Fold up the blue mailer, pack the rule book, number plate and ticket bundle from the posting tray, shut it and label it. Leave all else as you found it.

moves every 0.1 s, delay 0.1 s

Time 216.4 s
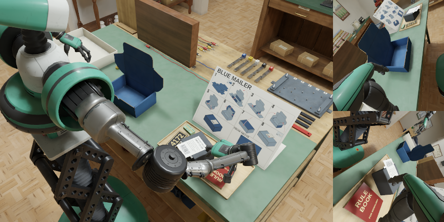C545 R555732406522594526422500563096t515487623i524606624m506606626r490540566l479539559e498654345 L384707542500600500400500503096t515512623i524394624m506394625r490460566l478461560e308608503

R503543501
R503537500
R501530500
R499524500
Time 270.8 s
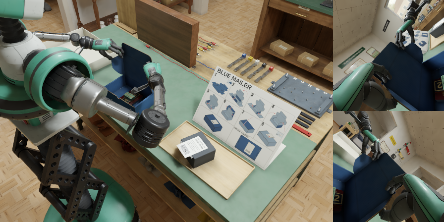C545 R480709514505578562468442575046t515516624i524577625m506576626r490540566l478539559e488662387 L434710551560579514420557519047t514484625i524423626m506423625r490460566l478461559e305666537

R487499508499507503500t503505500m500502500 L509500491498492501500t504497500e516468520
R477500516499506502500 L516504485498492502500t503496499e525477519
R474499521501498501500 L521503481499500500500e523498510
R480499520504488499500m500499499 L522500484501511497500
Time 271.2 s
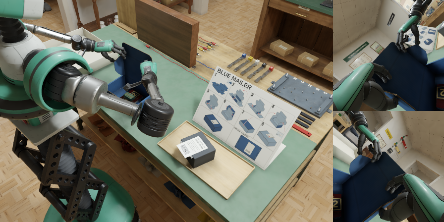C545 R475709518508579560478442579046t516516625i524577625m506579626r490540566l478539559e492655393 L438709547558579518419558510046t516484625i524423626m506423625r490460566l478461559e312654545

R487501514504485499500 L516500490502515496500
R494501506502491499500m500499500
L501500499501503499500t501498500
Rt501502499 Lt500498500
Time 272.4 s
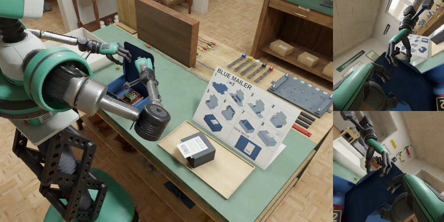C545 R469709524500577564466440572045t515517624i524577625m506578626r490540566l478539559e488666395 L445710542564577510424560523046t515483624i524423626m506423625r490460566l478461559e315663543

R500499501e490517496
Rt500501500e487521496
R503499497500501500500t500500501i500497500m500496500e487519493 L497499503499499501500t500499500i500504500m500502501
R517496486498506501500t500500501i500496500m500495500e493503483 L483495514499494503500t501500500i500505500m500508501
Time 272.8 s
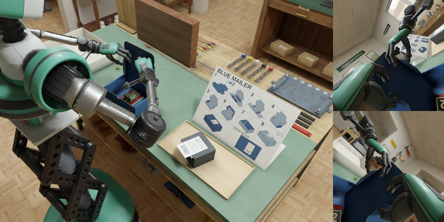C545 R469709524500577564466440572045t515517624i524577625m506578626r490540566l478539559e484673394 L445710542563577510424560523046t515483624i524423626m506423625r490460566l478461559e315664543

R530491475495509500500t500501500i500495500m500495500e502486474 L470490523499490504500t500501500i500506500m500504500
R530479473495507499500t500500499i500496500m500495499e507475474 L468480523500492504500i500506500m500506500
R521472477496504500500t500503499i500501500m500499499e508474480 L473475515500498505500t500494499i500503499m500502499
R512472488496506502500t501513498i499496499m500495498r500500499l501500499e504484488 L479479506501504505500t501480496i499508498m500508497r500500498l501500499
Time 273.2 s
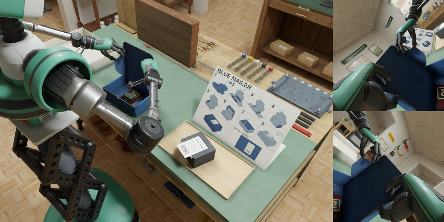C545 R478705516505580560472443578039t515517625i524572625m506572625r490540566l478539559e483670385 L435706549559580515419557515040t515484624i524429626m506428625r490460566l478461559e308652544

R506476498496511503500t500502500i500498500m500499500r500500501l501500500e496504496 L483491498502508506500t500498500i500501500m500502500r500500501l501500501
R503480505497518505500t500504501m500499501e487524503 L486502492502510507500t500499501r500500501
R504483507497522506500t500510498i500495499m500496499r500501500l500500499e481536510 L486507491503510508500t500496500i500502500m500502500r500500501l500501500
R505484508497524506500t500501500i500499500m500500501r500501500l500500501e479540518 L486510490503510508500t502478494i499510497m500510496r500500497l500500497
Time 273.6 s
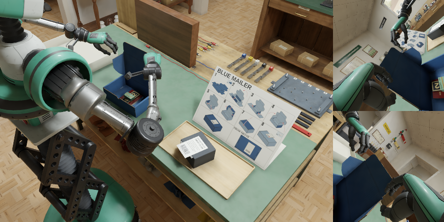C545 R481695513510583555486447583032t515523624i523570625m506569625r490540566l479539559e482670383 L428701549553584513416549523029t515476624i524433625m506432625r490460566l479461560e304642543

R505483507497525506500t500507498i500497499m500497499r500500499l500501500e480537525 L486510490503510508500t500501500i500499500m500499500r499500500l500500499
R504484507497525506500t499495501i500502501m500503501r500500501l500500501e483532531 L486510490503510508500t499507502r500500501l500500501
R503483508497524505500i500502501 L486510490503510508500
R502484508497524505500 L486510489503510508500
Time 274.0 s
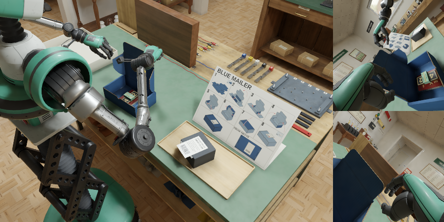C545 R484688515519587546520450584023t515529623i523567624m506567624r490540566l479539559e474684391 L421705545545589510416538537021t515470623i523434625m506434624r490460565l479461559e303639543

R501485509496523505500 L487511489503510508500
R499488511497520505500 L491516489505510508500
R495491515498516503500 L495523488506510509500
R489497519500511501500 L502532487507511511500
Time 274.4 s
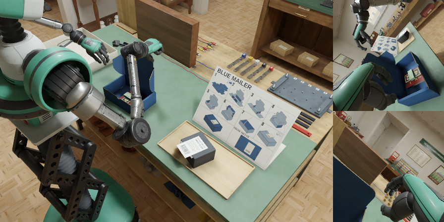C545 R486683518525590536550456575030t515525624i523569625m506570625r490540566l479539560e470691408 L416711541536593510418527551028t515474624i524432625m506432625r490460566l479461560e303639543

R485502523501506499500 L508539487508512513500e542496518
R482506524502502498500 L512544489509512513500
R482507523503500497500 L512545491509510511500e547507513
R483511519 L510544495506507508500
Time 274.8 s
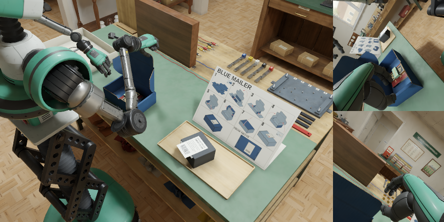C545 R480683526529590534558456568030t515525624i523569625m506570625r490540566l479539560e465693420 L418726536522596515425507566028t515475624i524432625m506432625r490460566l479461560e318638550

R484512515 L508540500504504504500
R486512512 L507536505
R488513510 L505534506
R492509506 L503522505
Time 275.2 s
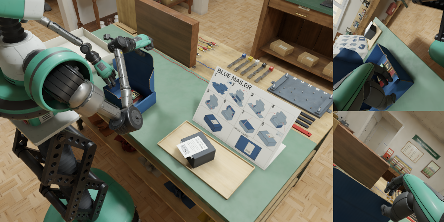C545 R474688533530589536557453568030t515525624i523569625m506570625r490540566l479539560e461695425 L422744535516597520430497571028t515475624i524432625m506432625r490460566l479461560e331646551

hold
R500500499
hold
hold
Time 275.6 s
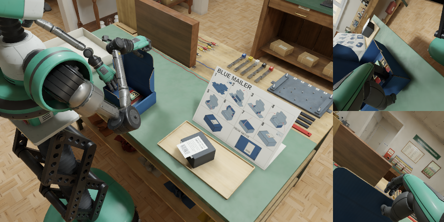C545 R472690535530589536557454568030t515525624i523569625m506570625r490540566l479539560e460696425 L422749537517597520430497571028t515475624i524432625m506432625r490460566l479461560e333650551

hold
R500500500t500505500i500495500m500495500 Lt500495500i500504500m500504500
R499501499501500499500 L499499500
Ri500494500m500495500 L499499499500501500500t500495500i500504500m500504500
R498501498t500504500i500494500m500495500 Lt500496500i500504500m500504500
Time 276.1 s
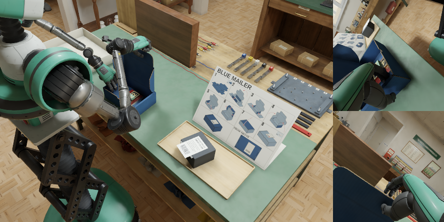C545 R472690535530588536557453567023t515528624i523566626m506566625r490540566l479539560e460696425 L422749537517597520430497571022t515471624i524435625m506435625r490460566l479461560e333650551

R498500499501501500500i500494500m500495500 L499500499t500496500i500504500m500504500
R497501498502501499500t500503500i500494500m500495500 L499500499t500496500i500504500m500504500
R493504493507501494500t500503500i500494500m500495500e499504483 Lt500496500i500504500m500504500
R489507487513500489500t500504500i500494500m500495500 L499499500t500496500i500504500m500504500
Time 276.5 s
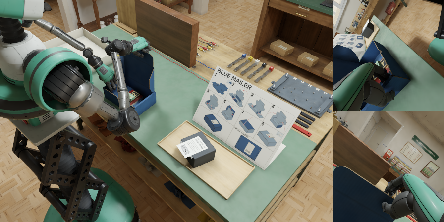C545 R472691534531587537557451566013t515532624i524559626m506560625r490540566l479539560e459697424 L422749536517597520430497572012t515467624i524439625m506439625r490460566l479461560e332650551

R486509483517500486500t500504500i500494499m500495500 Lt500501500i500505500m500504500
R486510482518500485500t500499500i500498499m500495500 Li500501500m500504500
R489515486519500484500m500495500 L500500499m500505500
R493521492519500484500t500504499i499495499m500499499r500500499e491505475 L500500500t500495499i499503499m500501499
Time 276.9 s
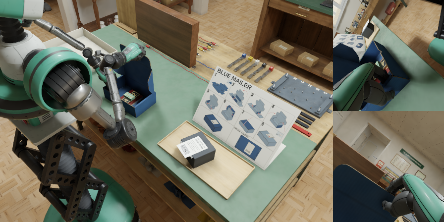C545 R467692529546571554546429553005t515534624i524556626m506554625r490540566l479539560e456700411 L422749536517596520430497572009t515467625i524442626m506444625r490460566l479461560e332650551

R495524496520500483500t501514496i498490497m500497497r500500497l500500498e494503485 Lt501487497i499507498m500504498r500500498l500499498
R497526498520500483500t502520494i497485495m500494496l501500497e496502495 Lt502480494i498510497m500507496r500500497l501500497
R502531503519500482500t503518494i496483494m499492496r500500497e498501508 Lt502480492i498511496m500509495l501500497
R507533510519500482500t502512496i497488496m499489494r500500497l501501497e500500524 Lt502480492i498512496m499509495r500500497l501499497
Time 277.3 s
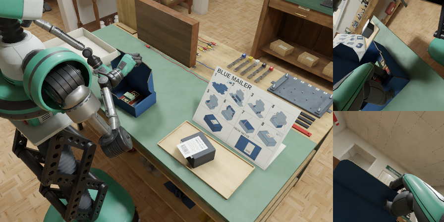C545 R465698526560541569527409530000t515540623i525554626m507554625r490540564l479539558e453702403 L422749536517596520430497572005t515464624i524443626m506445625r490460565l479461558e332650551

R511537515519499483500t502511495m499490494r500500497 Lr500500497l501500498
R512535516518498484500m499490495l500500498 Lt502480493r500500497l500500498
R507522511511498490500t502514494i496488495m499492496r500500497l500500498 Lr500500497l500500498
R502512505i496488495l500500498
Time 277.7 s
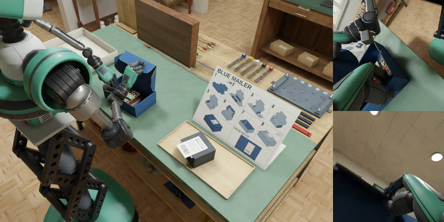C545 R469708531565504575503400503000t515541623i525555627m507556625r490540560l479540555e453701416 L422749536517597520430497572005t515464624i524444626m506446624r491460561l479461555e332650551

R499507501499500500500m499490496r500501497l500501498 Lm500508496r500499497l500499498
hold
hold
Rt502513494m500489495r499501499l500501499 Lr499499499l500499499
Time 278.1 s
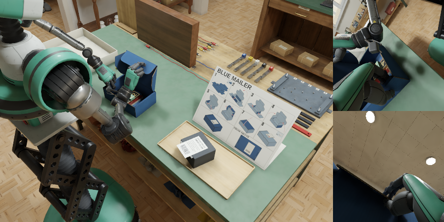C545 R469710532565498576499400498000t515541623i524557627m506557626r490541557l479540552e452701420 L422749536517597520430497572005t515464624i524444626m506446625r491459558l479460553e332650551

hold
hold
Rr500502499l500501499 L501501501r500499499l500499499
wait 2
R497500498493500506500t501510496i498490496m499492496 Lt501484495i498509497m500505498
R494494494488500510500t500503499i499496499m500497499r500499500 Lt500495498i499503499m500502499
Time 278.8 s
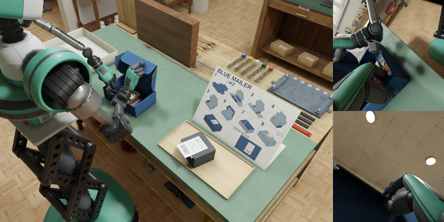C545 R470710532565498576499400498001t515541622i524557627m507557626r490543556l478542551e452701420 L422749536517597520430497572005t515464624i524444626m506446625r490458556l478458551e332650551

R492491492486500511500t500499500i500501500m500501500 Lt500501500i500499500m500499500
R493489492486500511500t500499500i500502500m500502500 Lt500501500i500499500m500499500
R496487494485500512500t500498500i500502500m500502500 L500500501t500501500i500498500m500498500
R499486495484500513500t500497500i500502500m500502500 Lt500502500i500498500m500497500
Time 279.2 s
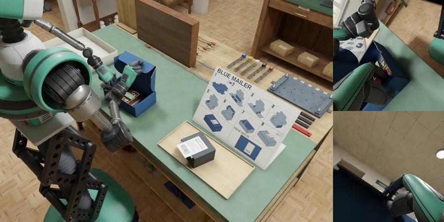C545 R467707529564519574513402514004t515540623i525559627m507559626r490542556l478542551e453702409 L422749536517597520430497572008t515466625i525443626m506444625r490458556l478458551e332650551

R501486496484500514500t500493500i500506499m500505499r500500502l500499501 L500499501t500505500i500493500m500494500r500501502l500501501
R503486495483500514500t500487501i500513498m500511499r500499504l500499502 L500498500t500510500i500487499m500489500r500503503l500502503
R506486494483500514500t500482501i499516498m500515499l501498505 L499494499t500514499i499484499m500485500r500501506l501502506
R511487490483500514500t500479501i499516499m500516500r500498506l501499503e508496495 L498489497t500516500i499484500m500482501r500501504l500501503
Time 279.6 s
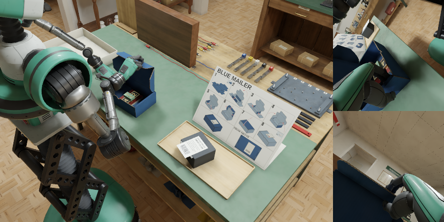C545 R467702526557548567531412536017t515533623i525565626m507565625r490542558l478541552e452702402 L422749536517597520430497572020t515471625i525436626m506438625r490459558l478459552e332650551

R522489482483500515500t500479501i499515500m500516500r500500504l501498505e520489491 L496479495t500517500i499484500m500482501r500501503l500500502e493484502
R533490474482499515500t500480501i500515501m500516501r500500504e531481484 L494469494499500500500t500518500i500484500m500482500r500500502l500500502e487479501
R537492472482495513500t500488500m500511500r500500502l500499504e538473478 L492462498496500498500t500512500r500500502e476484498
R534496474483490512500r500500502l500500502e542465475 L490462503493500496500r500500502
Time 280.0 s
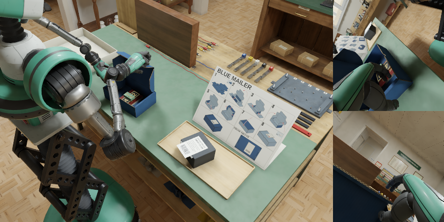C545 R475698519545573552547431555063t515508625i524586625m507585625r490541563l479539557e459698398 L420741535517596520430498572062t515492625i524415625m506415626r490461563l478460556e329644551

R528499479485483509500r500500502 L487464512489499493500i500498500r500500502l500500502
R523501484486477507500 L485466520484498491500m500499500
R519503487489473506500r500499501 L485468526482498489500r500499501
R517504489491473507500 L487470527481497488500l501501501
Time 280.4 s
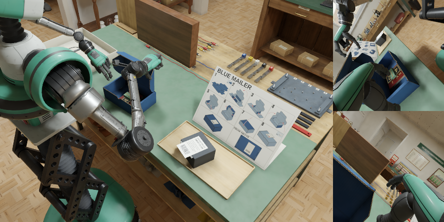C545 R486698510525587542539451578074t515502624i524591626m507591625r490541566l478539559e476681387 L416725538525597506430514570075t515498625i524409625m506409625r490460565l478460559e314643548

R515505492495476508500 L493475525482496489500r500500501
R512504495499480509500 L499480522483494491500
R509505497502483509500 L503484520483493493500
R507506499506485510500e503494501 L507488519483491495500e504514499
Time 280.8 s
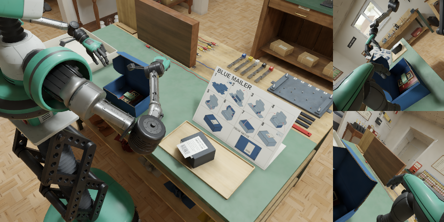C545 R490699506502592539514461591074t515502624i524591626m507591625r490540566l478539559e485663381 L413715547539591485430540559075t515498625i524409625m506409625r490460566l479461560e308646545

R505506502508486512500e497511504 L511490518483490496500e506518499
R504507504510486514500e490530509 L513492518482489496500e507520499
R502507505513484516500e483545517 L519490520479486496500e510525497
R502510506516483518500 L522491522476484496500e511533494
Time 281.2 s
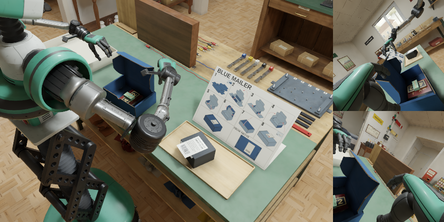C545 R492701507480586546502453588074t515502624i524591626m507591625r490540566l478539559e484666383 L417710554548582469427557537075t515498625i524409625m506409625r490460566l479461560e310652545

R503509507517483519500 L524491522474482496500e511535491
R502508506515485517500 L520492520477484496500e510530491
R500504504510491510500 L512495512486490497500e506518494
hold
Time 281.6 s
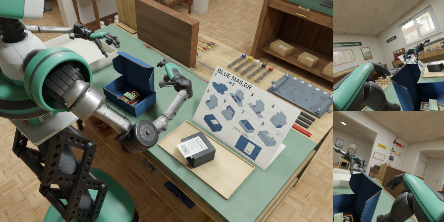C545 R493704509449566555497435576074t515502624i524591626m507591625r490540566l478539559e477683396 L427705562561566455426567498075t515498625i524409625m506409625r490460566l479461560e314665542

hold
R500500499499500500500 L500499499
L500500500500500500500
hold
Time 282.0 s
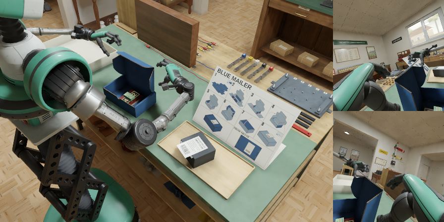C545 R492704510445563556497432573074t515502624i524591626m507591625r490540566l478539559e476684398 L428705563563563455427568492075t515498625i524409625m506409625r490460566l479461560e315667541

hold
R490505513501500501500 L512505491498498499500e504512495
R481510524502501503500 L522511482495495497500e508524489
R474511524503502504500 L522513476494495495500e505529484
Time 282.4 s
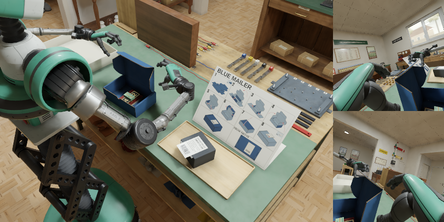C545 R492705511445562556497432573074t515502624i524591626m507591625r490540566l478539559e476685399 L429705563564562455427568491075t515498625i524409625m506409625r490460566l479461560e316668541

R475507515505504504500 L516509477496495494500e501526482
R478505506507505506500 L509506479497495492500e498526480
R483502500509506507500 L504502483496494491500e497526476
R486502498510507508500 L501502487495494490500t500499500e498528473
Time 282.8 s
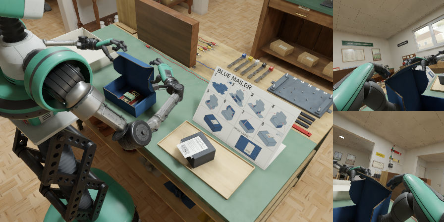C545 R482708519444555562505427569074t515502624i524591626m507591625r490540566l478539559e470691402 L437709554572553455434573481075t515498625i524409625m506409625r490460566l479461560e317679534

R489501499510508508500 L500502490495494490500e500526473
R493502500506505506500t501501500 L500502494497496493500
hold
Lt501499500
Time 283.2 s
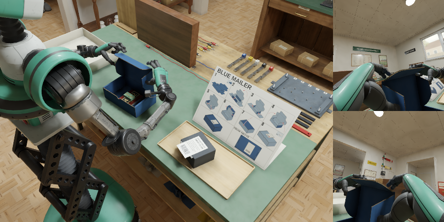C545 R478709519445541573518421558074t514502624i524591626m507591625r490540566l478539559e461697400 L437710550581541459445579471075t514498625i524409625m506409625r490460566l479461560e316689524

Rt502501501 Lt502499500
hold
Rt502501501
L500500499
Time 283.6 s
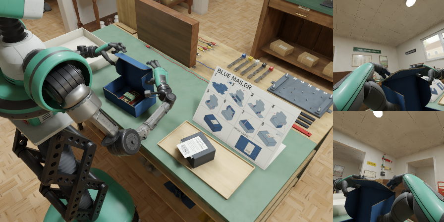C545 R478709519445541573519421558074t514502625i524591626m507591625r490540566l478539559e461697400 L437709550581541459446579471074t514498624i524409625m506409625r490460566l479461560e316689524

R499500500t502501500 L500499498
hold
Lt502499500
Rt502500500 L500500500
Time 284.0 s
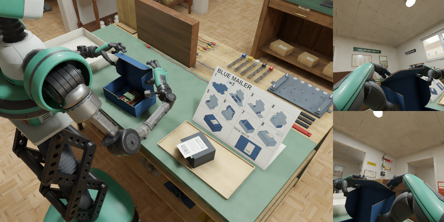C545 R477709519445541573519421558073t515503625i524591626m507591625r490540566l478539559e461697400 L437709549581541459446579471074t515498624i524409625m506409625r490460566l479461560e316689524

hold
R496501497503500498500t501504500i500497499m500495500 L497502496503500497500t500495500i500505500m500505500
R491505490509499494500t500504500 L492506490508502492500t500489500r500499499l500500499e503513485
R487509485514497491500t500504500i500496500 L488509485511504489500t501474498i499512500m500512499r500500497l500500497e506519478
R486511483515496489500t500505500m500498500 L487511483513505488500t503461493i499519499m499519497e509519477
